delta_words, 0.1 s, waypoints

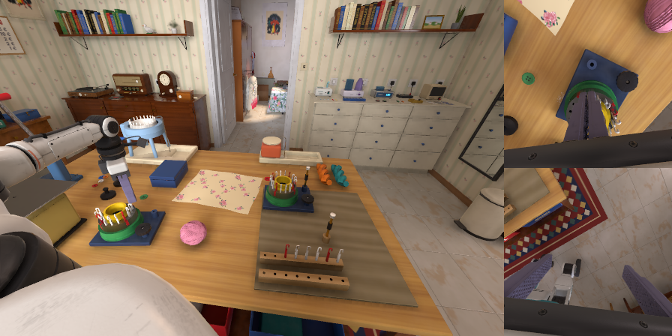R 434 189 -16, 0 100 0, 70 0 -72, 128. L -417 453 537, 0 100 0, 57 0 -82, 3. Base. Head 46 32. Camera 572, 0 52 85, 100 0 0

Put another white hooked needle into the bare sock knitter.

R away 1 L down 6 tipaway 0 close 3 B500500500 E499500
